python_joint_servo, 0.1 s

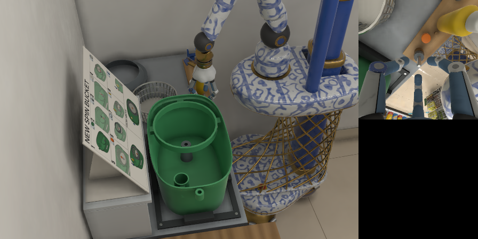R joints -8 12 7 138 -3 30 -172, 350 79 99, 0 0 -100, -99 -17 0, 43, tips 0 -29 146, 25 14 146, -25 15 146. Torso joints 529. Base. Camera 592 1432 1386, -7 -69 -72, -99 14 -4
arm.servo_j([-0.144, 0.210, 0.127, 2.406, -0.047, 0.523, -2.999])
arm.gripper.move(0.043)
arm.move_thumb(0.000, -0.029, 0.146)
arm.move_index(0.025, 0.014, 0.146)
arm.move_middle(-0.025, 0.015, 0.146)
torso.move(0.529)
base.move(0.000, 0.000, 0.000)

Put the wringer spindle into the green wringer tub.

arm.servo_j([-0.128, 0.290, 0.146, 2.424, -0.094, 0.426, -2.954])
arm.move_index(0.026, 0.015, 0.146)
arm.move_middle(-0.026, 0.015, 0.146)
